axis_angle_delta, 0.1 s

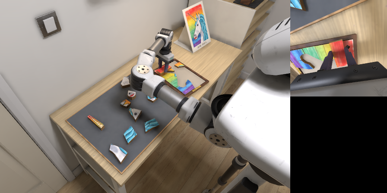R 735 -302 65, -1 1 -100, 99 -10 -1, 37. Base. Camera 188 458 842, 45 -49 -74, -74 -67 0

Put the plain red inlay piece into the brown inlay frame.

position: 1.1 -6.1 -0.5; rotation: -0.02 -0.43 -0.90 1.7; gripper: 2.7
base: 0.0 0.0 0.0
